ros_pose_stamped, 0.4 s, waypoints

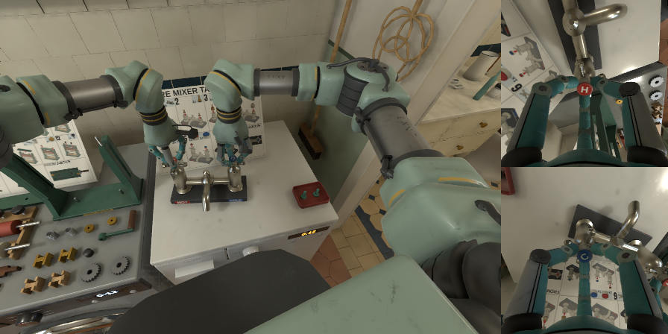R 524 -147 1022, 0 0 -100, 47 88 0, 23, tips 0 -19 147, 17 10 147, -17 10 147. L 585 23 1022, 0 0 -100, -100 4 0, 23, tips 0 20 146, 17 -9 146, -17 -10 146. Base. Head -22 49. Camera 101 -31 1483, 61 -25 -75, -38 -93 0
right_pose: {position: {x: 0.5243, y: -0.1469, z: 1.0221}, orientation: {x: 0.244, y: 0.970, z: 0.001, w: 0.000}}
right_gripper: {position: 0.0230}
right_thumb: {thumb_x: 0.0000, thumb_y: -0.0192, thumb_z: 0.1468}
right_index: {index_x: 0.0168, index_y: 0.0100, index_z: 0.1466}
right_middle: {middle_x: -0.0172, middle_y: 0.0098, middle_z: 0.1473}
left_pose: {position: {x: 0.5853, y: 0.0227, z: 1.0216}, orientation: {x: -0.693, y: 0.721, z: 0.002, w: 0.000}}
left_gripper: {position: 0.0227}
left_thumb: {thumb_x: 0.0000, thumb_y: 0.0197, thumb_z: 0.1463}
left_index: {index_x: 0.0166, index_y: -0.0095, index_z: 0.1462}
left_middle: {middle_x: -0.0167, middle_y: -0.0095, middle_z: 0.1465}
base: {forward: 0.0000, left: 0.0000, turn_left: 0.000}
head: {pan: -0.387, tilt: 0.850}

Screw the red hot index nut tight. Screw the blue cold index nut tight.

right_pose: {position: {x: 0.5240, y: -0.1468, z: 1.0221}, orientation: {x: -0.112, y: 0.994, z: 0.001, w: -0.001}}
right_gripper: {position: 0.0290}
right_thumb: {thumb_x: 0.0000, thumb_y: -0.0220, thumb_z: 0.1461}
right_index: {index_x: 0.0195, index_y: 0.0117, index_z: 0.1456}
right_middle: {middle_x: -0.0200, middle_y: 0.0108, middle_z: 0.1466}
left_pose: {position: {x: 0.5851, y: 0.0223, z: 1.0217}, orientation: {x: -0.902, y: 0.432, z: 0.000, w: 0.001}}
left_gripper: {position: 0.0262}
left_thumb: {thumb_x: 0.0000, thumb_y: 0.0212, thumb_z: 0.1462}
left_index: {index_x: 0.0181, index_y: -0.0100, index_z: 0.1461}
left_middle: {middle_x: -0.0179, middle_y: -0.0099, middle_z: 0.1463}
base: {forward: -0.0001, left: 0.0000, turn_left: 0.000}
head: {pan: -0.386, tilt: 0.849}
